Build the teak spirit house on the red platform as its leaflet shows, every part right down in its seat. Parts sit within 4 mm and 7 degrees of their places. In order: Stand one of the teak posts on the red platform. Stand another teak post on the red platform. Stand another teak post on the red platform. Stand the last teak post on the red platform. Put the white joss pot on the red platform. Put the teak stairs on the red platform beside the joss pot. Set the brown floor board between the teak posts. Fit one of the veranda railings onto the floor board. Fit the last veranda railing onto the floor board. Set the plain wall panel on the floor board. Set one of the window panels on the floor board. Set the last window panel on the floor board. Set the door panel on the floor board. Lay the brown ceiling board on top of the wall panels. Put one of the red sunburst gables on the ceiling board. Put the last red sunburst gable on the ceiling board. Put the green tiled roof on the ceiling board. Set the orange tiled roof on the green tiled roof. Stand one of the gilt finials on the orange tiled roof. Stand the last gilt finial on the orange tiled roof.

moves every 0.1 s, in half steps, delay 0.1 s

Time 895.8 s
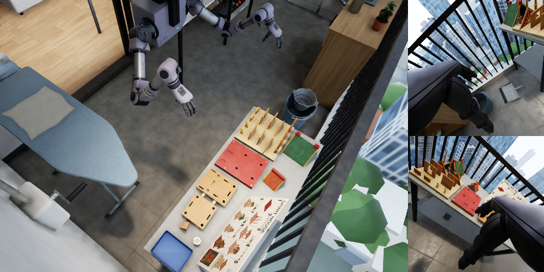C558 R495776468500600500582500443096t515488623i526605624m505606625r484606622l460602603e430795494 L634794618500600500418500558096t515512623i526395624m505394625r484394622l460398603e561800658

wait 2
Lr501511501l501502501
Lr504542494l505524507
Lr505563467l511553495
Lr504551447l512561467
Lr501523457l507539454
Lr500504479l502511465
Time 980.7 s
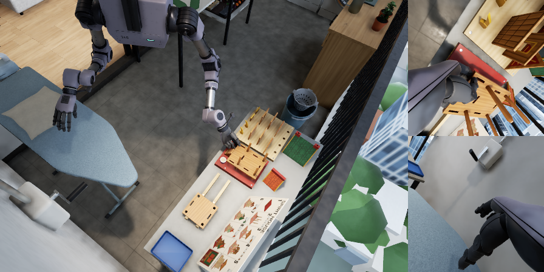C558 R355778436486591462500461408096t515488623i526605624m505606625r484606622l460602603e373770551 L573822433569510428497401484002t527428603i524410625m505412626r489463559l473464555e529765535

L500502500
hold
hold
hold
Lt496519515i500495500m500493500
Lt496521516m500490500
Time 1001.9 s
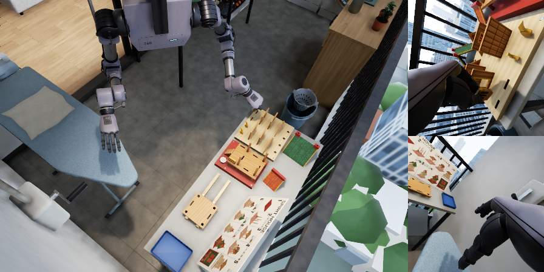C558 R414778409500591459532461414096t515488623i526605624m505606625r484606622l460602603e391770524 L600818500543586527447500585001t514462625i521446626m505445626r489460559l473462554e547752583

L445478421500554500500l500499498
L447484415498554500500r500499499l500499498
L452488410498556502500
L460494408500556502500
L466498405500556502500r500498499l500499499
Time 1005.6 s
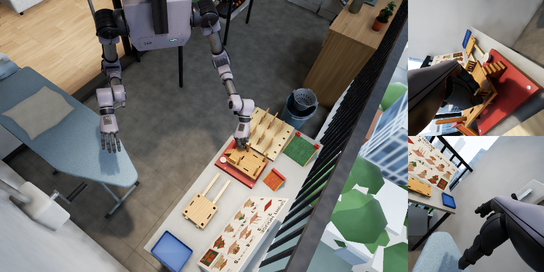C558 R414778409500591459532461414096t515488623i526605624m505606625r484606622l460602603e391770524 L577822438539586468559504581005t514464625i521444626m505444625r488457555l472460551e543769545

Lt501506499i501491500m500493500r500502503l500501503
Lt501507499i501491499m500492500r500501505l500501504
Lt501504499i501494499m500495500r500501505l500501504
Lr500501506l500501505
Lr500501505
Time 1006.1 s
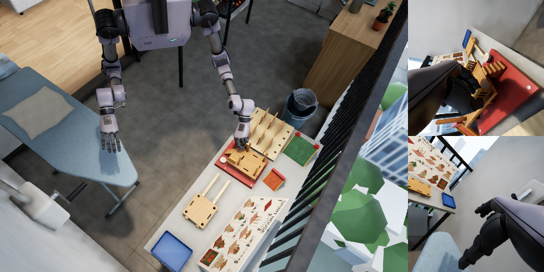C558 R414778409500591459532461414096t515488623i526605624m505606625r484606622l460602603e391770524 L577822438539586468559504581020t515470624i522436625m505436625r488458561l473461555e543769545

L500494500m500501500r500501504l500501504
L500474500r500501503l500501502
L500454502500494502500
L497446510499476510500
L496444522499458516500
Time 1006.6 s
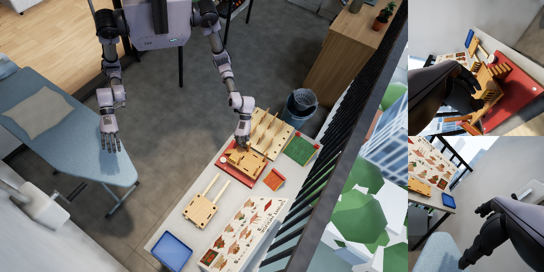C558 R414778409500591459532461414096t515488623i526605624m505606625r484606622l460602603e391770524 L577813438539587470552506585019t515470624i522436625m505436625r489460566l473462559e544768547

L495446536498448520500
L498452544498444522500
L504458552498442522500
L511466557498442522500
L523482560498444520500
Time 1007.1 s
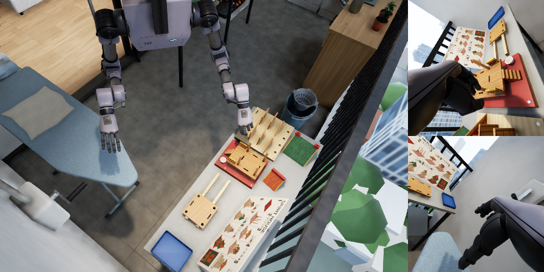C558 R414778409500591459532461414096t515488623i526605624m505606625r484606622l460602603e391770524 L577801451531594487502513599019t515470624i522436625m505436625r489460566l473462559e542766559

L535496559498442522500
L542514550498442522500
L547528540498444520500
L550540530498442522500
L550546522500444522500
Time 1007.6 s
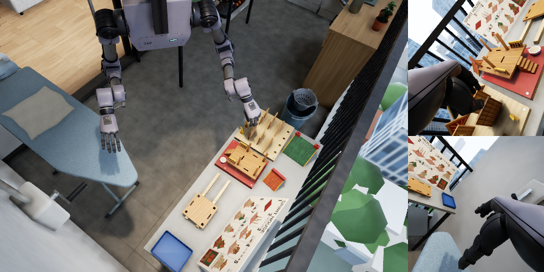C558 R414778409500591459532461414096t515488623i526605624m505606625r484606622l460602603e391770524 L589807465513599499444508583019t515470624i522436625m505436625r489460566l473462559e549761566

L549552514500442520500
L542552506498448518500
L526552502499462514500
L512546501499478508500
L504544500
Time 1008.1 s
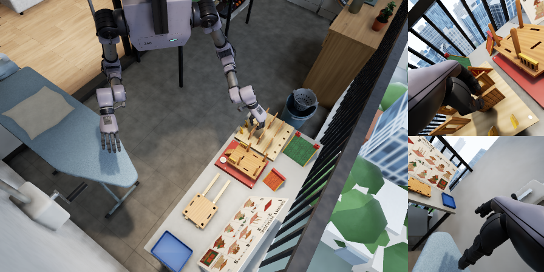C558 R414778409500591459532461414096t515488623i526605624m505606625r484606622l460602603e391770524 L596819467500600500419500559019t515470624i522436625m505436625r489460566l473462559e548764558

L500536500
L498520500
hold
hold
Lt500501500
Lt500497500i500504500m500504500
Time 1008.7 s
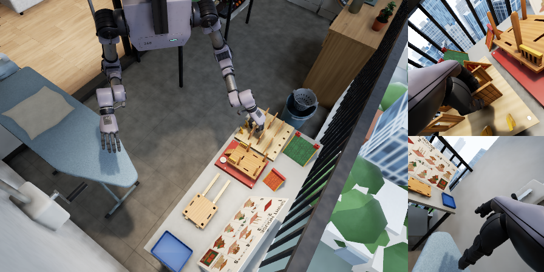C558 R414778409500591459532461414096t515488623i526605624m505606625r484606622l460602603e391770524 L596824466500600500419500558019t515470624i522436625m505436625r489460566l473462559e546766556

Lt500496500i500505500m500505500
Lm500505500
Lt500496500i500505500m500505500
Lt500497500i500505500m500505500
Lt500497500i500505500m500506500
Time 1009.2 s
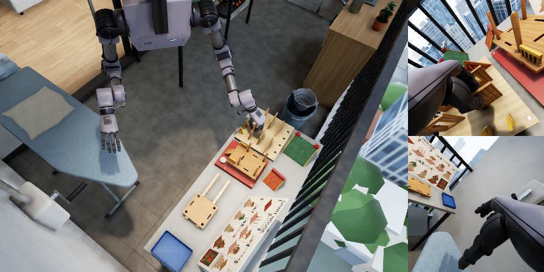C558 R414778409500591459532461414096t515488623i526605624m505606625r484606622l460602603e391770524 L596824466500600500419500558007t515465624i521443625m505444626r489460566l473462559e546766556

Lt500496501i499506500m500506500
Lt501500500i500503500m500501499
Lt501488495i500505497m500505496r500500498l500500499
Lt503476489i499509495m500510493r500500497l500500497
Lt504470485i499513493m500513492
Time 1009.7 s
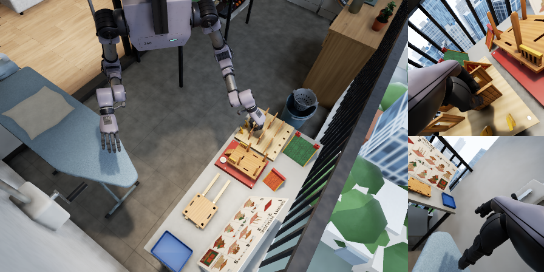C558 R414778409500591459532461414096t515488623i526605624m505606625r484606622l460602603e391770524 L596824467500600500419500558001t515463624i521446625m505447625r489460565l473462558e546766557

Lt504472487m500513493r500500497
L500486500i499514494r500500497l500500498
L500466500500500498500l500500498
L504440494498502496500r500500497l500500498
L509416485497504492500t503474488l500499498
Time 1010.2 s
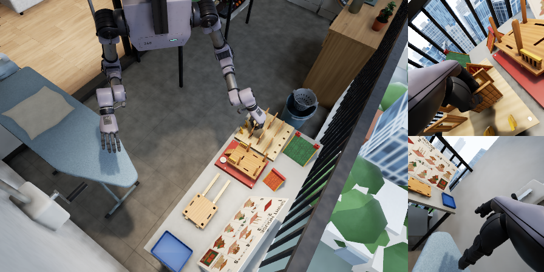C558 R414778409500591459532461414096t515488623i526605624m505606625r484606622l460602603e391770524 L597817466501600499419502559000t515462623i521446625m505447625r489460560l473462555e549764558

L517406467497506490500i499515493r500499497l500499498
L524410450497504490500
L532416434497504492500r500499498l500499498
L538428427497504492500
L547442420497504494500
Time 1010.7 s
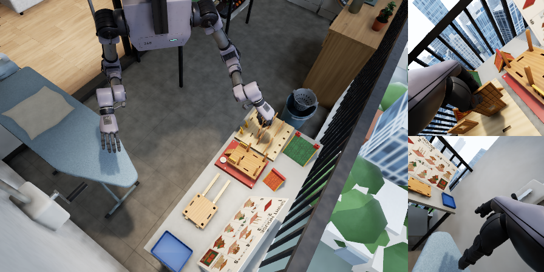C558 R414778409500591459532461414096t515488623i526605624m505606625r484606622l460602603e391770524 L604794452510599496422510562000t515462623i521446625m505447625r488459557l472461552e557763547

L551454414498504496500r500499499l500499499
L548468410500502496500
L542480405498502496500
L522490408
L502492410500500500500
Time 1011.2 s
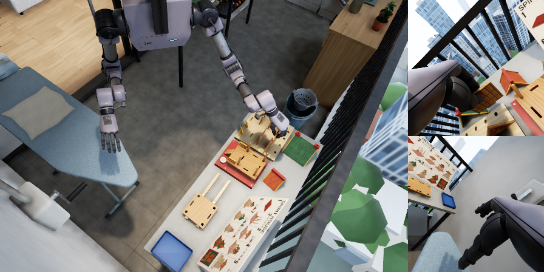C558 R414778409500591459532461414096t515488623i526605624m505606625r484606622l460602603e391770524 L616786428512599494424513563000t515462623i521446625m505447625r488458556l472460551e557762518

L476496410
L456500410502500502500
L447514421
L453530438502500504500
L464554455501498506500
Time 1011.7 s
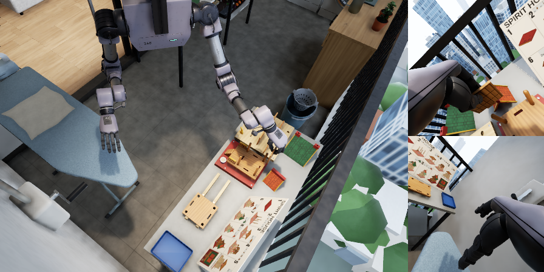C558 R414778409500591459532461414096t515488623i526605624m505606625r484606622l460602603e391770524 L605789406509599496424510564000t515462623i521446625m505447625r488458556l472460551e545759494

L474574470501498506500
L483576483502498504500
L493566493502498504500
L498542498
L502516500500500502500
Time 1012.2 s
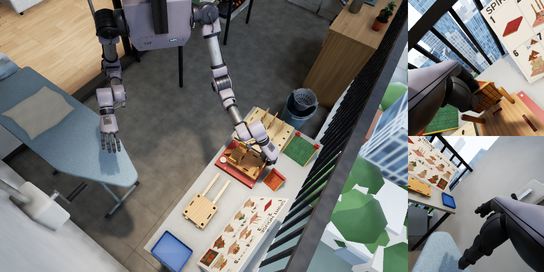C558 R414778409500591459532461414096t515488623i526605624m505606625r484606622l460602603e391770524 L601805401505600498422505562000t515462623i521446625m505447625r488458556l472460551e541757489

hold
hold
L500500502
L494500505498502500500
L489500509496504498500
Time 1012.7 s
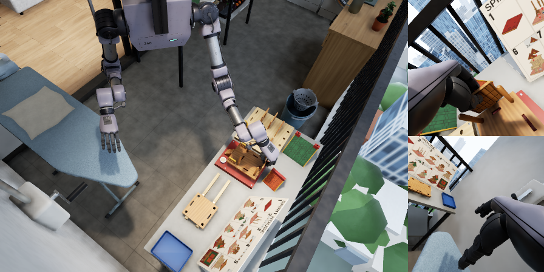C558 R414778409500591459532461414096t515488623i526605624m505606625r484606622l460602603e391770524 L601806402504600498422505563000t515462623i521446625m505447625r488458556l472460551e541758490

L489502509
L489502507
L490500505
L491502507
L494504505
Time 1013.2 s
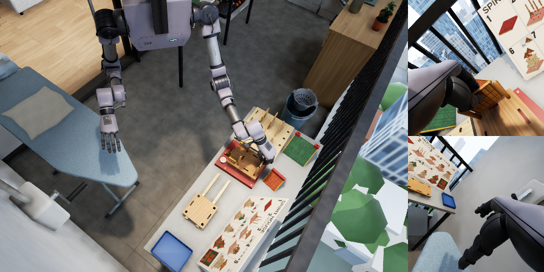C558 R414778409500591459532461414096t515488623i526605624m505606625r484606622l460602603e391770524 L598806404505600496423506564000t515462623i521446625m505447625r488458556l472460551e539760494

L498504500
L500504498
L500506500
L500508500
L500510500
